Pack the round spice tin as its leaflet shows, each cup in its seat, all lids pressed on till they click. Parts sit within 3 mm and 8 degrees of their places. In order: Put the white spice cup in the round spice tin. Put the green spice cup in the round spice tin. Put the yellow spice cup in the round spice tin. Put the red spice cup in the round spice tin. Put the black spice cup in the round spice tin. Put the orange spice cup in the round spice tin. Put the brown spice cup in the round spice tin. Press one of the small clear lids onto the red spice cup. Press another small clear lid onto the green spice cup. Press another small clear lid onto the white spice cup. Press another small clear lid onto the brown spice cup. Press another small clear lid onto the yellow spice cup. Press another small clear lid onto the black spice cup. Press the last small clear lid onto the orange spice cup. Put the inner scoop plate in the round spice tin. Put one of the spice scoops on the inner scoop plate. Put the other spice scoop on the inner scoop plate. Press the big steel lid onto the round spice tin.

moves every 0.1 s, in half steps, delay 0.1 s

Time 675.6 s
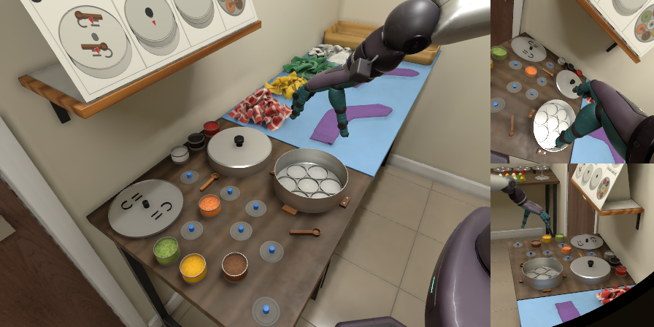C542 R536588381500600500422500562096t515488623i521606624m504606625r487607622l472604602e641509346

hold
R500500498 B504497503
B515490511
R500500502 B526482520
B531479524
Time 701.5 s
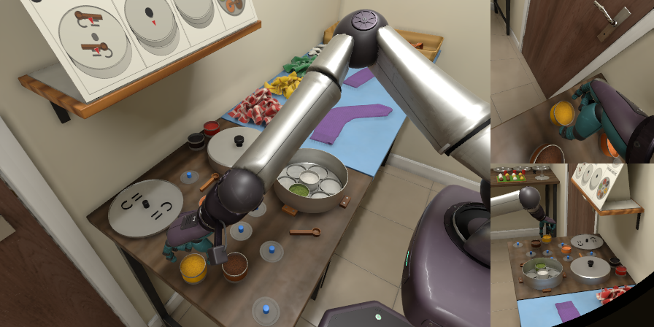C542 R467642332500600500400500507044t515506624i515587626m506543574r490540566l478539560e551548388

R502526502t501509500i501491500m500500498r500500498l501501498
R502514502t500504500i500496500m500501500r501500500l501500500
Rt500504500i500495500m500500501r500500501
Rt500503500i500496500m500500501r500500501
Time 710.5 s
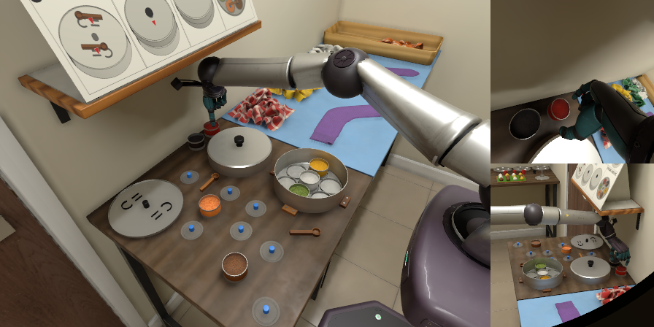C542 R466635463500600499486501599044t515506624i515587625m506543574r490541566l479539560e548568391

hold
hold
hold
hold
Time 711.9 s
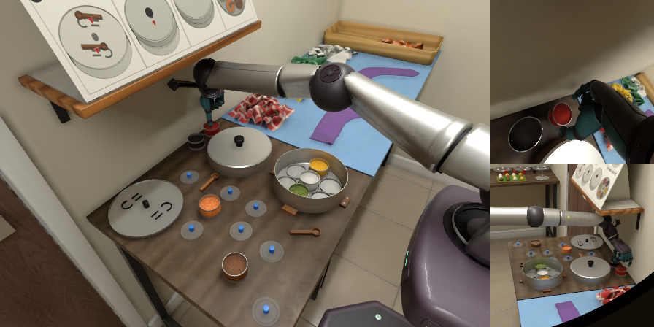C542 R464638465500600500489500599044t515506624i515587625m506543574r490541566l479539560e543572388

R500546500t500506500i500495500
R502538498t500510500
R502526498t500504500i500495500
Rt500503500i500495500
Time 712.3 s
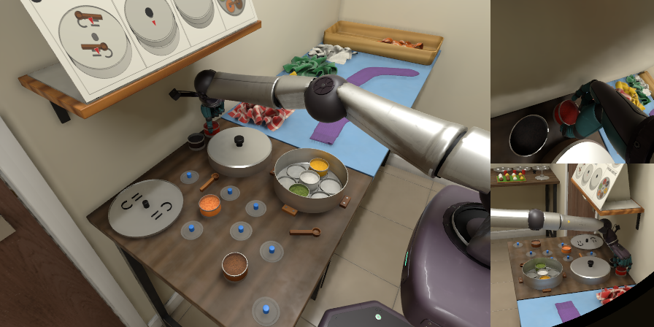C542 R464645465500600500489500599035t515513624i515583625m506543574r490541566l479539560e541577387

Rt500503500i500495500
Ri501500500
Ri501496500
Rt501511499i501487499m500500498r500500498l500500498
Rt502519497i502478496m500500497r500500497
Rt502521497i502478496m500500497l501500497
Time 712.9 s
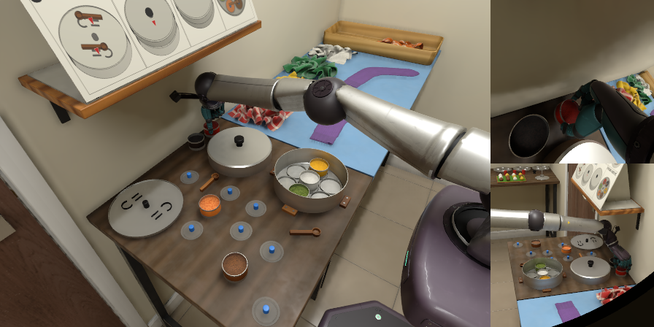C542 R464646465500600500489500599032t515514624i515579626m506543573r490541565l479539558e541578386

Rt502523496i502477496m500500497r500500497
R504490498t501522496i502478496m500500497r500500497l501500498
R504474498t501521496i502480496m500500497r500500497l500500498
R516448499t501519497i502481497m500500497r500500497l500500498
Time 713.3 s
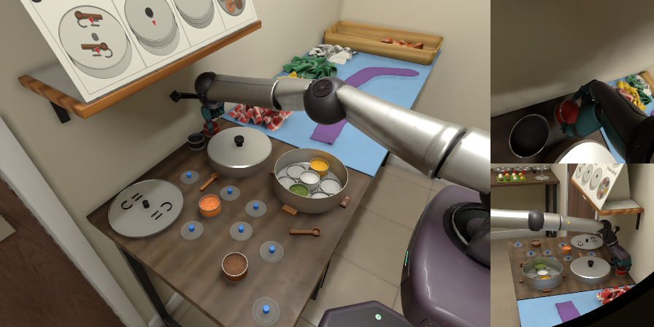C542 R464645465500600500489500599031t515515624i515579625m506543568r490540561l479539555e541577387

R538422500t501517497i502483497m500500497l500500498
R568414503500504502500t501516498m500500497r500501497l500501498e590406552
R600422506500506500500t501515498i501484498m500500497l500501498e612404553
R618440495500506500500i501485498m500501498e622406547
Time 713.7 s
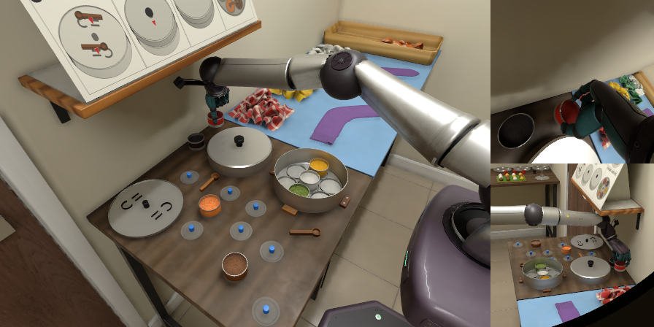C542 R471634465500600500490500600032t515514624i515579625m506543565r491541558l479540553e549567392

R623456475500508500500r499501499l500501499e624408533
R616468445500508500500t501514498m500501499r499501499l500501499e615406515
R605478417498508500500e600412502
R590486398498508498500e584418488
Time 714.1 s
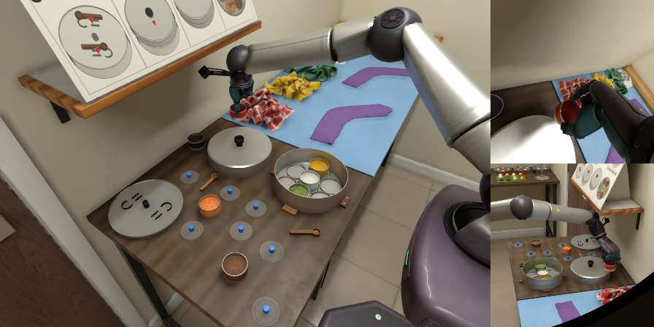C542 R491627461500600501495499600032t515514624i515579625m506545563r490542557l478541551e571550399

R579492384498508498500i501486498r500501499e567426481
R569494379500508498500e551432476
R563496375500508500500e541438474
R559498373498508500500e533442473
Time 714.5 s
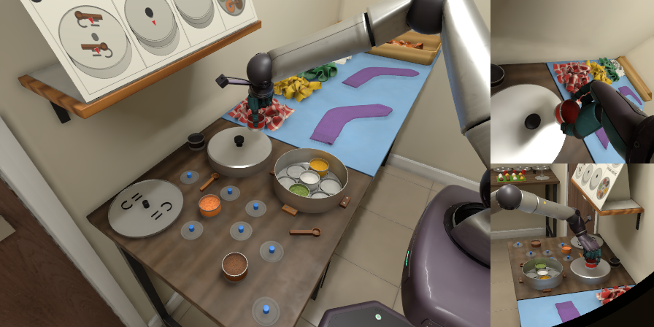C542 R506625439500600501500499600032t515514624i515579625m506545563r490543556l478541551e586533395

R556500371498508500500e527448471
R556500371498508498500e521450469
R556500371500508498500e515454469
R555500376500506498500e509460472
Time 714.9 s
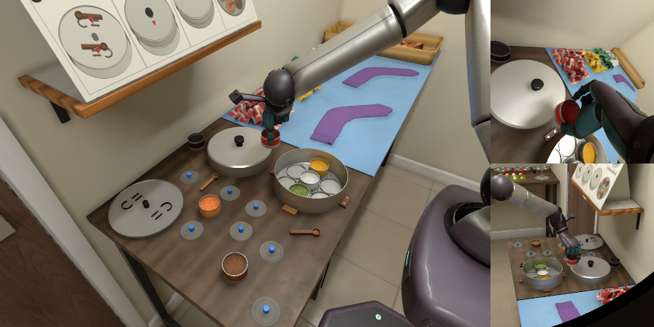C542 R516625418500600501505499600032t515514624i515579625m506545563r490543556l478541551e590524390

R551504384500506500500e505468476
R542510406498506500500
R527516435
R514514463
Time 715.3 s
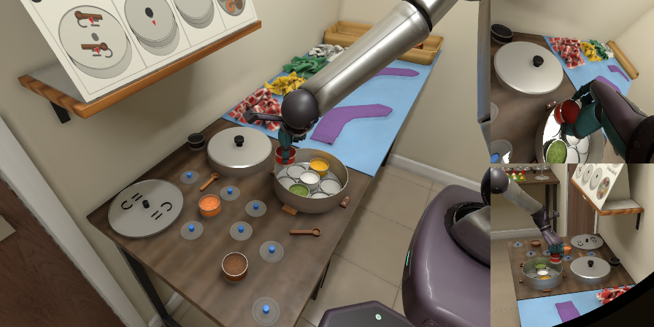C542 R523626402500600502508498600032t515514624i515579625m506545563r490543556l478541551e591520386

R507510484
hold
hold
R500498498
hold
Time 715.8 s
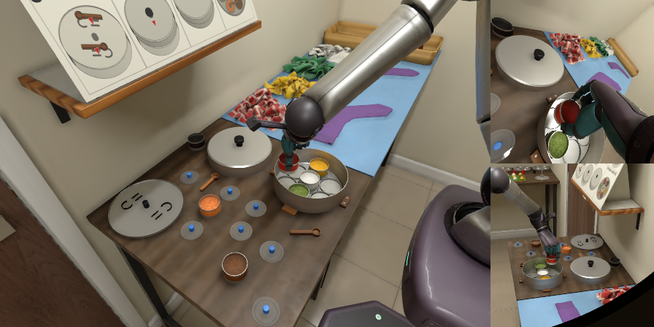C542 R524628399500600501508499600032t515514624i515579625m506545563r490543556l478541551e590520386

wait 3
R500500498
hold
hold
R500498500
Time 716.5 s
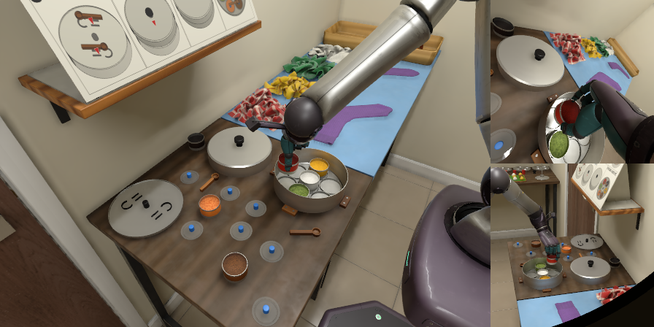C542 R524628399500600501508499600032t515514624i515579625m506545563r490543556l478541551e590520386

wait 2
R502520498
R502542500502500498500
R502562500e469546529
R502568500e469552531
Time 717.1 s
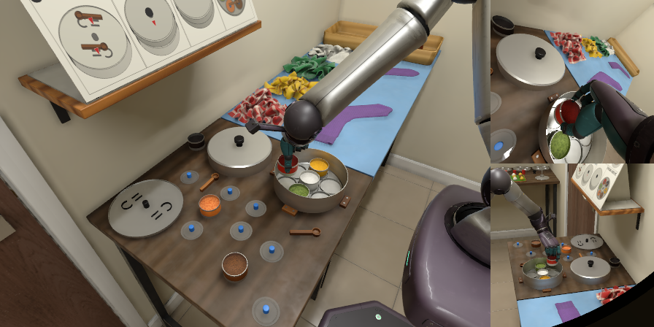C542 R524633399501600501508499600032t515514624i515579625m506545563r490543556l478541551e587524389

R502562498e475548529
R502550498
R502534498
R502522500
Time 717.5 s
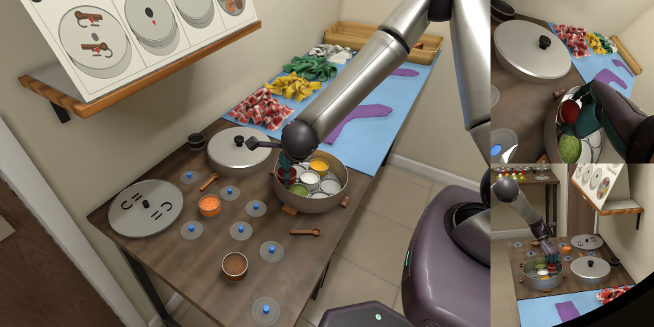C542 R524643399501600501508499600032t515514624i515579625m506545563r490543556l478541551e583531393

R502512500
hold
hold
hold
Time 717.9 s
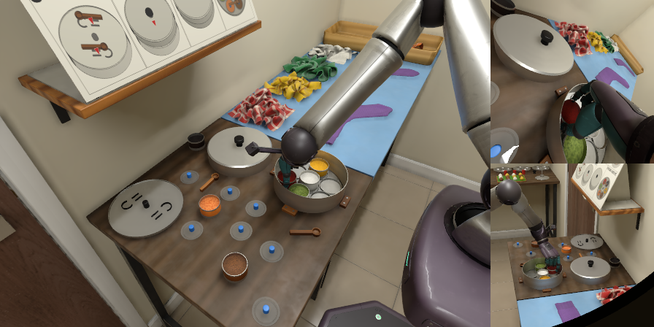C542 R524645399501600501508499600033t515514624i515579625m506545563r490543556l478541551e582532394

Rt500507499i501493499
R502498498t501500500i500500501
R502496498t500498500i500502500
R502492498t500496500i500504500
R502480500t500495500i500505499m500499503r500499502l500499502
R500462500t500498500i500502500m500499505r500497503l501498503
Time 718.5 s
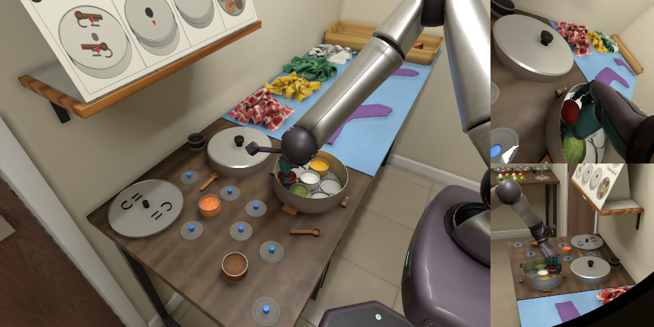C542 R524645399501600501508499600038t515511624i514582626m506545563r490543556l478541551e582532393

R498434500t500496500i500504500m500500506r500498506l500498505e527456475
R494414502m500500506l500499503e535446468
R477412515500498500500t500498500m500500506r500500503l500500502
R453426532498494500500r500500502l501500502
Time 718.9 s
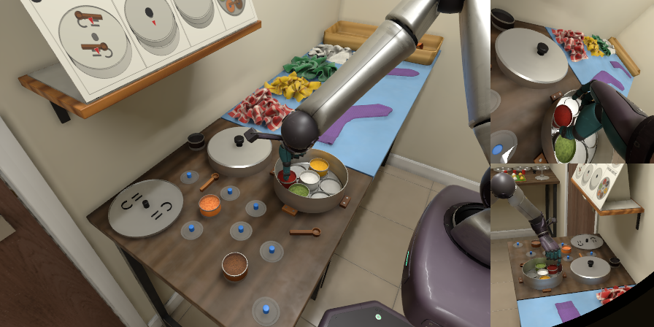C542 R523634399501600502508498600044t515506624i514587625m506544570r490540562l478539556e586525390

R426454549498490500500m500500503r500500502
R407476564498488500500r500500502e467526515
R397496571500488502500r500500502l500500502e453546526
R395506573500488502500r500500502e445556528
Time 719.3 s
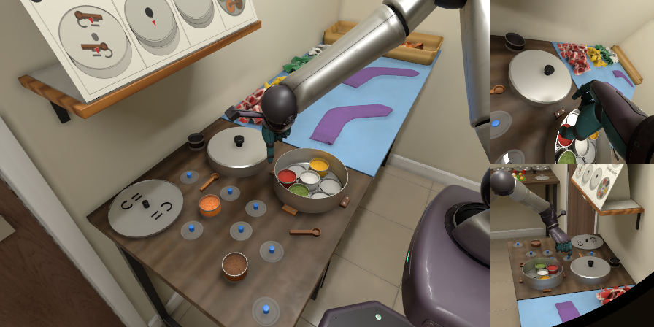C542 R508626410501600500502500600044t515506624i514587625m506544574r490540564l479539558e583525389

R397512573500488502500e439562525
R395512573500488502500e437564521
R395514573502488502500e433566515
R395514573502488502500e428568511
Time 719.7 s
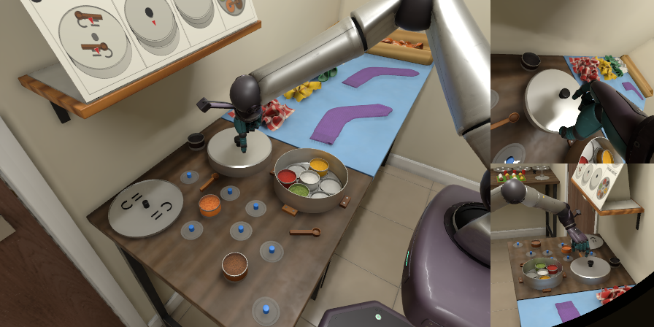C542 R492628421501600500496500600044t515506624i514587625m506544574r490540566l478539559e575533393

R395516573502486502500e426572505
R395514573500486502500e422578501
R393516573500488502500e418584492
R395514573502488502500e413588484
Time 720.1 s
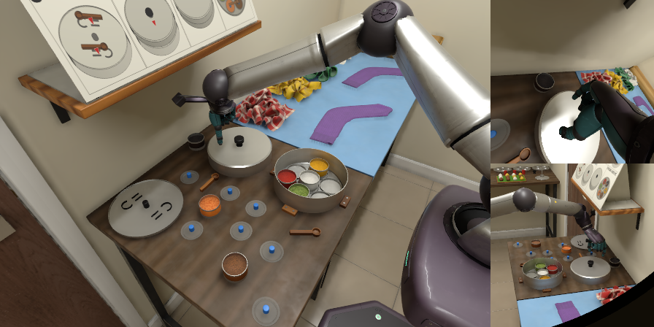C542 R471631435501600499487501599044t515506624i514587625m506544574r490540566l478539559e559548393

R401518566502488502500
R415520560502490502500
R440524543502492502500
R463522526
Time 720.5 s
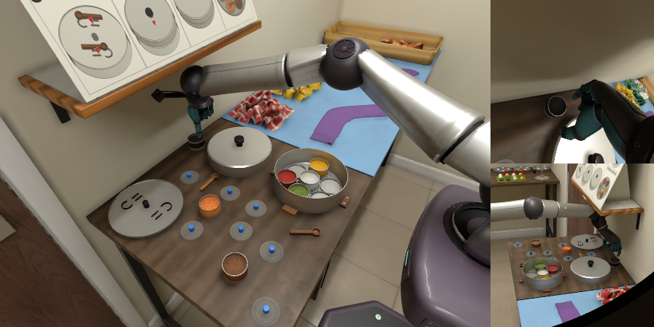C542 R455634445501600499481501598044t515506624i514587625m506544574r490540566l478539559e545563388

R485516513
hold
hold
hold
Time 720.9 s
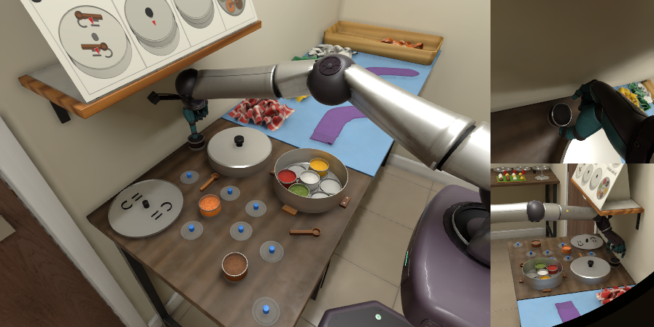C542 R453636447500600500480500598044t515506624i514587625m506544574r490540566l478539559e542566387

hold
R502498498
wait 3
R504514498
R504530498
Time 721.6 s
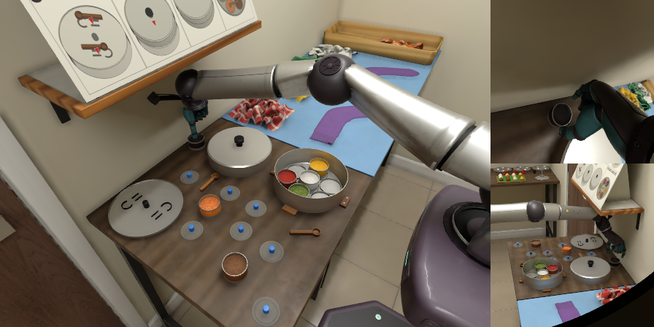C542 R453637447500600500480500598044t515506624i514587625m506544574r490540566l478539559e542566387

R506544498
R504546500t500505500i501495500
R504538500
R502526500t500505500i500495500
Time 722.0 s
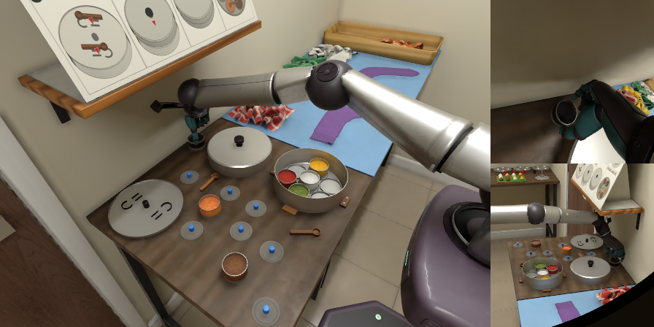C542 R453645447500600500480500598039t515510624i515583625m506544574r490540566l478539559e541570386

R502512498t500504500i500495500
R502504498i500495500
Rt500503500i500499500
Rt500503500i500496500
Rt501512499i501488499m500500497r500500498l500500498
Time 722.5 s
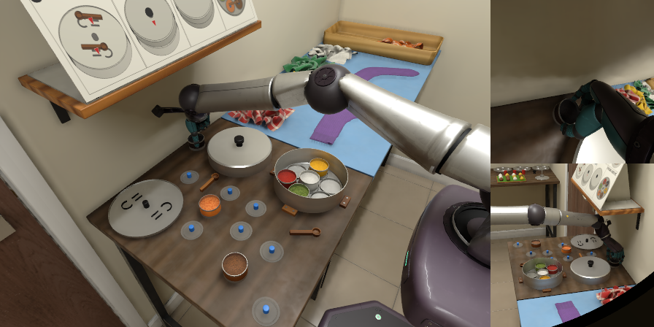C542 R453646447500600500480500598034t515513624i515580625m506544574r490540566l478539559e541571386

Rt501520497i502479496r500500497l501500497
Rt501521497i502478496m500500497r500500497
R502496498t501523496i502477495m500500497r500500497l501501497
R504482498t501522496i502478496m500500497r500500497
R504462494500498500500t502521497i503480497m500500497r500500497l500501498e510480506
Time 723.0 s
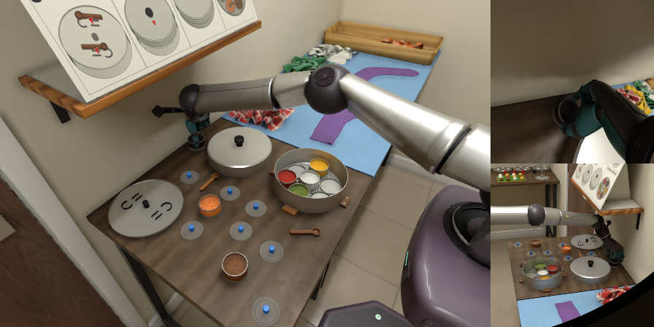C542 R453646447500600500480500598032t515514624i515578625m506544570r490540562l479539556e541571386

R509434478500488500500t502519497i503481497m500500497r500500497l500500498e533452521
R514418457500476500500t501518497i502482497m500500497l500500498
R519422435500466500500t501516498i501483497m500500497r500501498l500501498
R525436421500458500500i501484498m500500497r500501498l500501498
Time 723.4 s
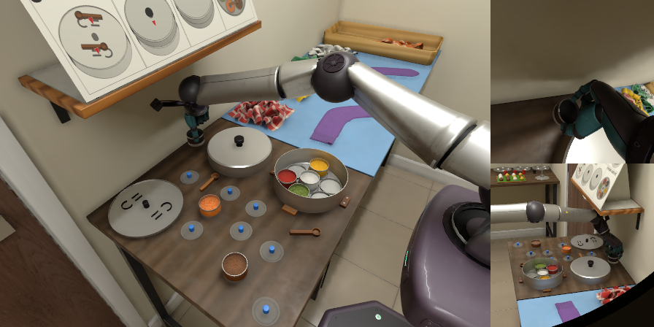C542 R454638444500600500474500597032t515514624i516578625m506544566r490540559l479540553e546564389

R528456415498454500500t501515498m500501498
R534466418498452500500i501485498m500501498r500501499l500501499e577446525
R541474426498452500500t501514498e579458525
R549480438498452500500t501513499i501486498r499501499e581468524
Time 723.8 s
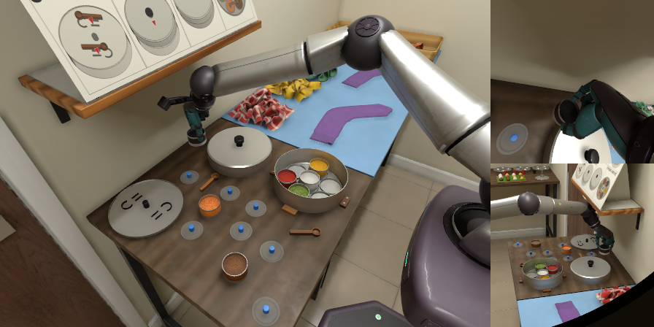C542 R458629430500600501451500587033t515514624i515579626m506545563r490541557l478541551e558550394

R560484449498452500500i502487498r499501499e587470522
R568488457498452500500t501512498r499502499e591478522
R575490467500452500500i501488498e597484520
R581494472500452500500t501515498i501486498r500501500e601494520
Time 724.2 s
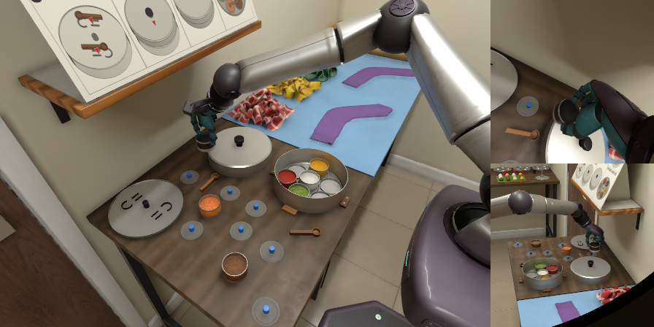C542 R469626420500600500426500567033t515513624i516578625m506545563r490543556l478542551e577543398

R585496480498454500500t501517498i501485498e605502517
R589496484498454500500t501518498i501484498e609512515
R592498488498452500500e613524513
R594498490498452502500t501516498e613538511
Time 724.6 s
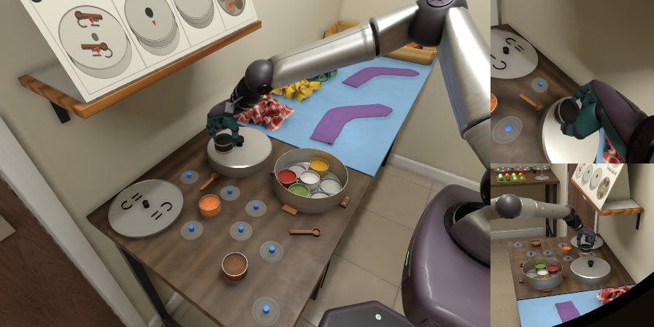C542 R484625417500600500410500544032t515514624i515579626m506545563r490543556l478542551e596544401

R594498490498452502500t501515498e613550509
R594498490498452500500t501513499i502485498e608560505
R592500488500452500500t501512499i502486498e604566499
R592500488500452500500i502487498e598568494
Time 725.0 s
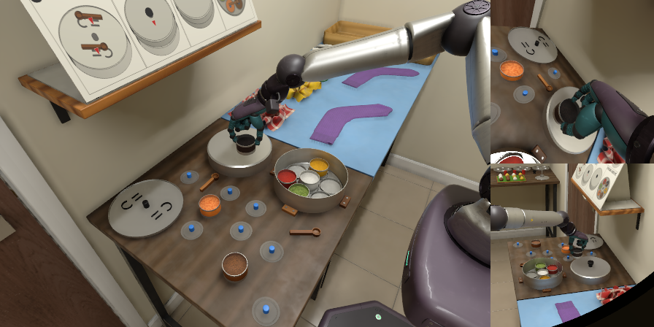C542 R498625416500600500402500521033t515514624i514579626m506545563r490543556l478542551e610550402

R594500488498452500500i501488498e588572490
R594498488498452500500t500514498i501487498e583564484
R594500488498452500500t500515498i501486498e571564483
R592500488498454500500t501516498i502484498e567558479
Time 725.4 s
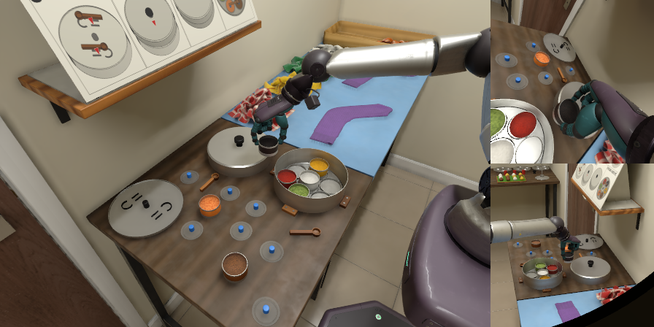C542 R516625414499600500401499489033t515513624i515578625m506545563r490543556l478542551e630564400

R586504488498456500500
R578508491500460498500
R560512491500470498500
R540516494500480498500i501485498
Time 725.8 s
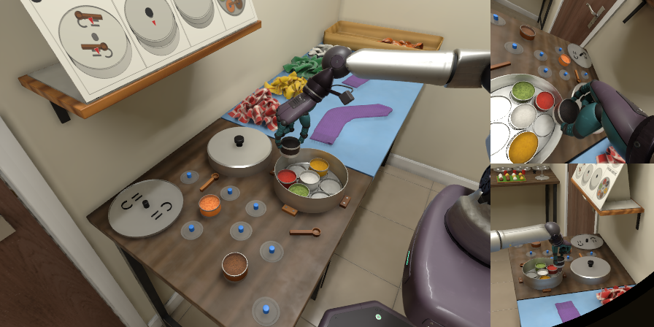C542 R530626412499600500407499464033t515514624i516578626m506545563r490543556l478542551e639571396

R520514495
hold
Rt502514498i501486498
hold
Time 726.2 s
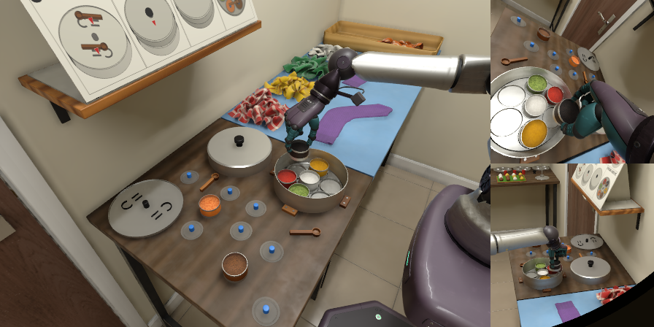C542 R533628412499600500409500458033t515514624i515578626m506545563r490543556l478542551e640573396

hold
hold
R500520500498500498500
R498542500
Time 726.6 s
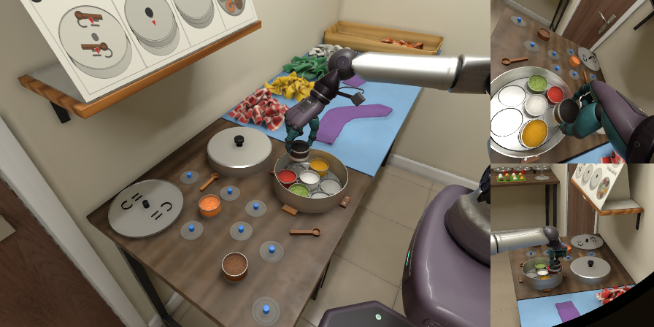C542 R533628412500600500409500458033t516514624i515578626m506545563r490543556l478542551e639573396

R498562500
R500566498e494540502
R500560498e494538502
R500550498e498532500
